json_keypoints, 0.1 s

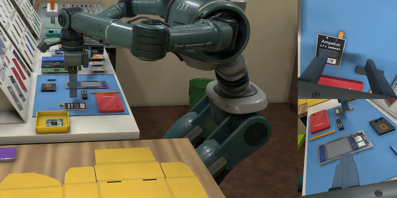R 417 -75 52, 15 87 -46, 98 -17 -1, 0. L 469 172 45, 0 0 -100, -1 -100 0, 66. Base. Camera 507 1454 487, -19 -92 -34, -98 19 5
{"right": {"points": [399.2, -180.2, 107.8, 407.4, -73.5, 52.5, 427.1, -76.9, 52.4]}, "left": {"points": [469.2, 172.1, 164.9, 468.3, 128.9, 45.0, 469.2, 215.0, 44.9]}, "base": [0.0, 0.0, 0.000]}

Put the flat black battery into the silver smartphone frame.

{"right": {"points": [402.0, -190.1, 108.2, 408.1, -83.2, 53.1, 427.9, -86.2, 53.1]}, "left": {"points": [466.7, 200.9, 164.0, 465.4, 158.0, 43.9, 466.3, 244.2, 44.1]}, "base": [-0.1, -0.1, 0.000]}
